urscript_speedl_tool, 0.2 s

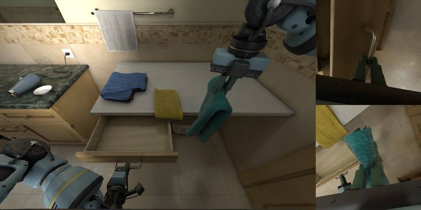R 202 215 268, 0 100 0, 94 0 -34, 10. L -145 569 136, 0 63 77, -1 77 -63, 11. Base. Head 0 46. Camera 1258, 0 72 70, 100 0 0

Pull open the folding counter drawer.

speedl(in_tool([0.000, 0.000, 0.000, 0.00, 0.00, 0.00]), a=5) # right
rq_move(243) # right
speedl(in_tool([0.000, 0.016, -0.019, 0.00, 0.00, 0.00]), a=5) # left
rq_move(255) # left
set_base([0.000, 0.000, 0.00])
set_head([0.00, 0.00])
